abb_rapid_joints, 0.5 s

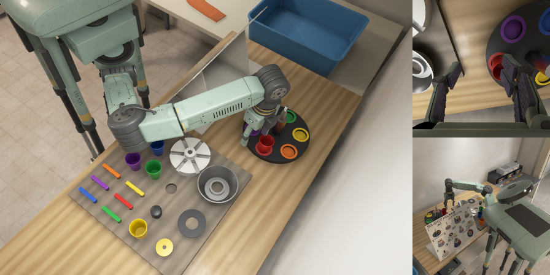R joints 30 112 -77 93 -65 101 -111, 686 179 1001, -3 0 -100, 2 100 0, 66. Torso joints 606. Base. Camera 958 -302 1826, -37 37 -85, 67 74 4
MoveAbsJ [29.6,112.0,-77.3,92.7,-65.4,101.5,-110.6], vmax, fine, tool0;
g_MoveTo 66.4;
Set_torso [605.6];
Set_base [0.0,0.0,0.0];

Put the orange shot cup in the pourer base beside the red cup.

MoveAbsJ [49.1,109.7,-70.8,107.3,-58.3,103.7,-109.7], vmax, fine, tool0;
Set_base [0.0,-0.1,0.0];
